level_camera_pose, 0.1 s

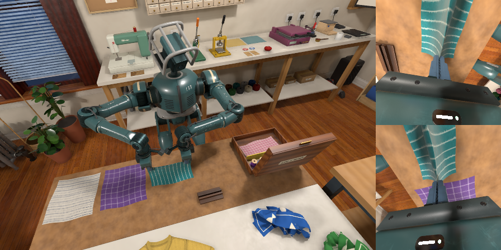R -245 779 503, 0 100 0, 19 0 -98, 2. L -55 779 538, 1 100 0, -19 0 98, 2. Base. Camera 864, -4 69 72, 100 6 0
R439695376500600500519500402002 L486695384501600500481500598002 B500500500

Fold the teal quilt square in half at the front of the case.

R439687376500600500519500402005 L486687384501600500481500598000
